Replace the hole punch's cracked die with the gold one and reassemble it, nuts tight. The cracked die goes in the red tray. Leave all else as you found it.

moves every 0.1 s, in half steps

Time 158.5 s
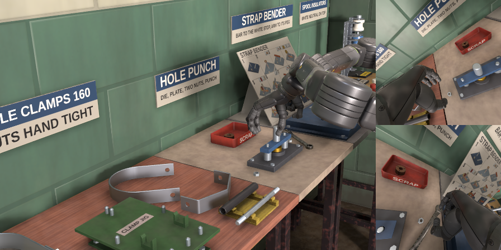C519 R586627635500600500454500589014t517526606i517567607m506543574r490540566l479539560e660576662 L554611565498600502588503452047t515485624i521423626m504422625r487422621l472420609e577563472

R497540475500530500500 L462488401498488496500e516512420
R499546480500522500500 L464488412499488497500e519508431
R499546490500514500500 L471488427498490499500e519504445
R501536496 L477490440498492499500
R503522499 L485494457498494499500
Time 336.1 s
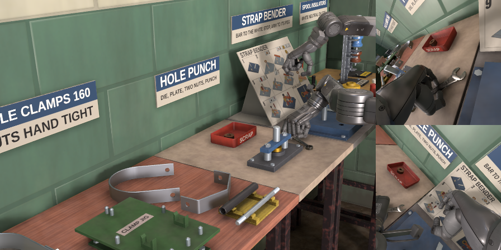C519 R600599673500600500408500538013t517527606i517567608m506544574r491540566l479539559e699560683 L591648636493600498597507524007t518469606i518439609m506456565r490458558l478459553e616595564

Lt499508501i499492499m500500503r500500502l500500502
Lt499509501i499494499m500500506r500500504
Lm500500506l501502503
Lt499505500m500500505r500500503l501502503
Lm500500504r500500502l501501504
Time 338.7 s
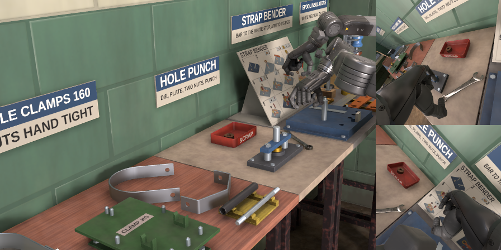C519 R600599673500600500408500538013t517527606i517567608m506544574r491540566l479539559e699560683 L597615626500600500597500524032t515486608i516421609m506456574r490460566l478461559e612569553

hold
hold
hold
hold
hold
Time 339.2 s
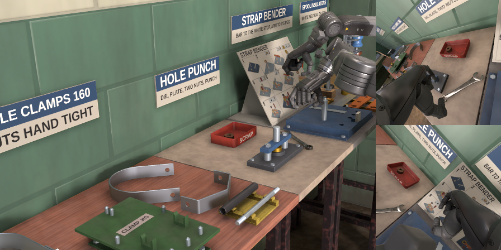C519 R600599673500600500408500538013t517527606i517567608m506544574r491540566l479539559e699560683 L597615626500600500597500524032t515486608i516421609m506456574r490460566l478461559e612569553

hold
hold
hold
hold
hold
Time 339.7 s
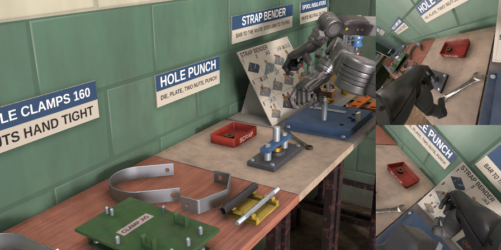C519 R600599673500600500408500538013t517527606i517567608m506544574r491540566l479539559e699560683 L597615626500600500597500524032t515486608i516421609m506456574r490460566l478461559e612569553

done
